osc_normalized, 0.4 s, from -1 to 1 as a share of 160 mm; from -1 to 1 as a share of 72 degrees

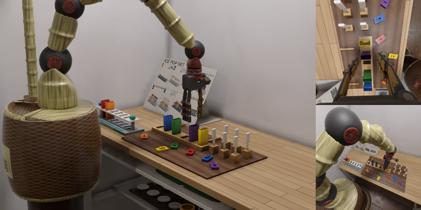R 566 -170 147, 0 1 -100, -97 -23 0, 58. Base. Camera -406 -1923 767, 40 87 -28, 91 -42 0

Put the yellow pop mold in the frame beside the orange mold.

[0.110, -0.262, -0.054, 0.000, 0.000, 0.000, 0.12, 0.000, 0.000, 0.000]
